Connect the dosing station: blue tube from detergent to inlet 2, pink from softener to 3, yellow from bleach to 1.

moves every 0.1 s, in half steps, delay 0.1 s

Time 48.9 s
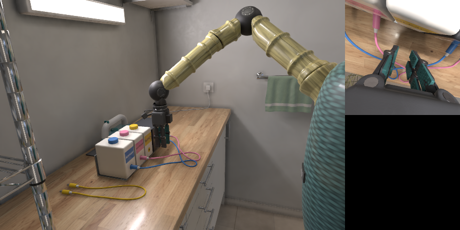C516 R485597480501600500531500595031e578473505

R457500377498498501500e432490439
R458500381498496501500e434492439
R458500381e435494436
R457500379e436498432
R456500382498498501500e437502429
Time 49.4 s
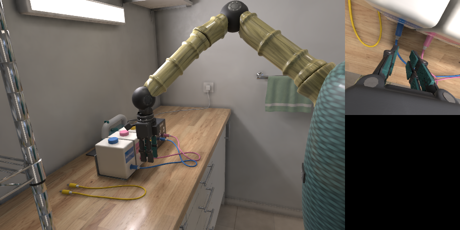C516 R473597448501600500529499596031e560470487

R444500395e436512433
R424500412498498501500e432524439
R400500452e433542456
R383502493501498502500e437558471
R378502520499498503500e443568482
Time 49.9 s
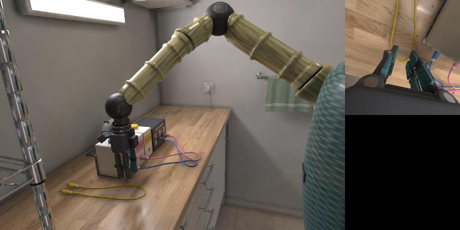C516 R453597427501600500528499596031e542479473

R375500531499498503500e443572482
R377500535501498502500e443574476
R379502536501498502500e443578469
R384514539501498502500e442586463
R394524537e444592461
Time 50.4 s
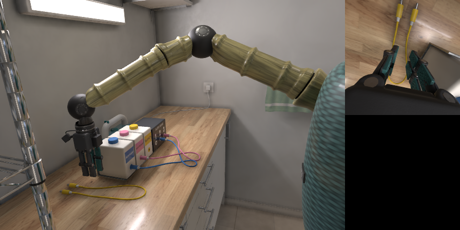C516 R420598434501600499526500597031e526500465

R428540525
R462548513
R487534507
R498516507
R499504504
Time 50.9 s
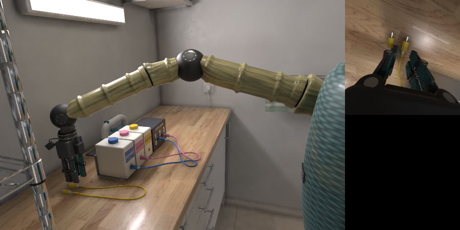C516 R407607438501600500525500597031e519513460

hold
hold
hold
R501516502500496500500
R498534501500494500500
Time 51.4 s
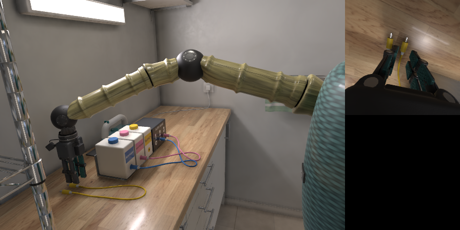C516 R407607439500600500525500597031e519514460

R497544499
R497540499
R499524498
hold
hold
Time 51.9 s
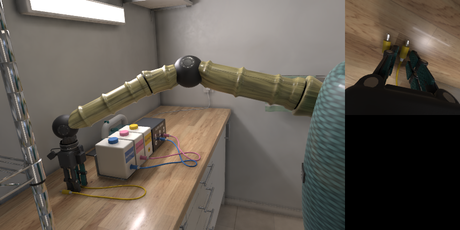C516 R407616439500600500523500597031e517518459

hold
hold
R502500499500500500490
R502500499500500500490
R500500500500500500470
hold
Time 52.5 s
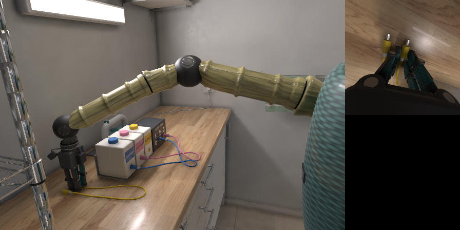C516 R407616439500600500523500597015e518518459

hold
hold
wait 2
R500482500
R502462499e508480506
R516434497e516458516
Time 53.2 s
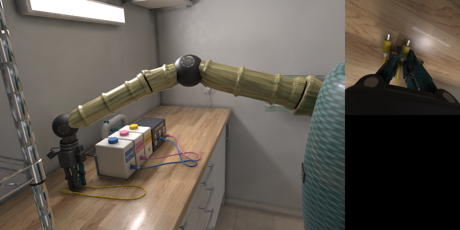C516 R407613439500600500523500597014e518516460

R533422492
R563434486
R591458476500502500500
R607480473e557416541
R611492473499502498500e556428539
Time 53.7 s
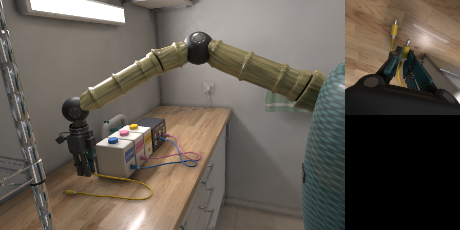C516 R425599434498600501524499597014e530494468

R613498477e554434534
R613498479499504496500e554436527
R615500483499504498500e555440525
R614500492
R612500509499502498500
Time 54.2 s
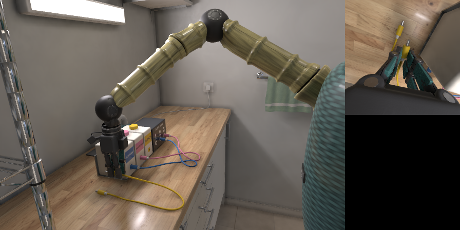C516 R455599429498600501526500597014e545476475

R608500530499504498500e565456539
R599500552499504498500e567466553
R589500571499504498500e569474558
R573500587e571484562
R559500596499504498500e569494563
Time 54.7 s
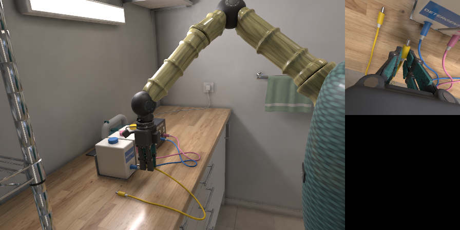C516 R480599444498600500529500596014e564467488

R547500604e567502563
R536502608502504499500e562508561
R531506612e559514558
R523508613502504499500e553518553
R505516604e533526546
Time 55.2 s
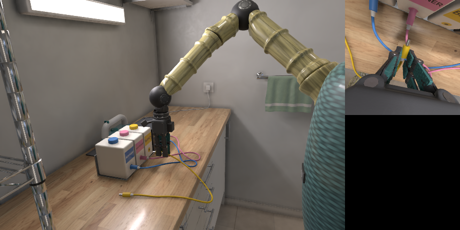C516 R490600473498600500532501595014e581470505

R488524591502502499500e511532536
R471530563502502499500
R465528534
R474516511
R489506500
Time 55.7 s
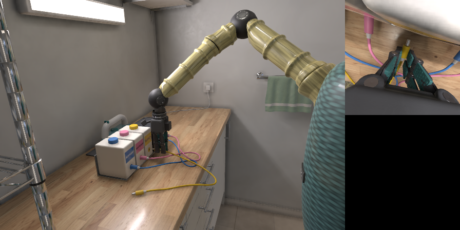C516 R484607488499600500534500594014e578478510

hold
hold
R497500499
hold
hold
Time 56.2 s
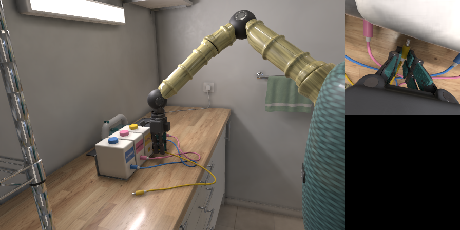C516 R484607487499600500534500594014e578478509

hold
R496500501
R491500503499500498500
R482500504
R481500507
R487500505
